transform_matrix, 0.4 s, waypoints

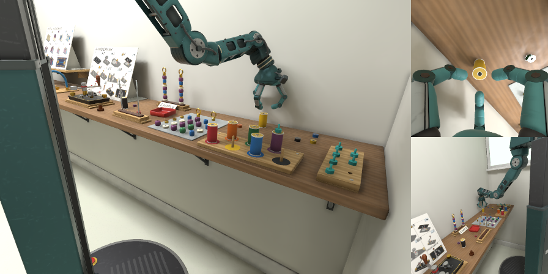R 608 32 75, -1 -1 -100, -79 61 0, 49, tips 0 -33 137, 28 16 137, -28 16 137. Base. Camera 12 -619 278, 43 83 -36, 89 -46 3
matrix: -0.607 -0.795 -0.008 0.608 -0.795 0.607 -0.006 0.032 0.010 0.003 -1.000 0.075; gripper: 0.049; thumb: 0.000 -0.033 0.137; index: 0.028 0.016 0.137; middle: -0.028 0.016 0.137
base: 0.000 0.000 0.000

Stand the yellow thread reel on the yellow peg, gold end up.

matrix: -0.608 -0.794 -0.004 0.608 -0.794 0.608 -0.005 0.032 0.007 0.000 -1.000 0.067; gripper: 0.048; thumb: 0.000 -0.032 0.136; index: 0.029 0.016 0.137
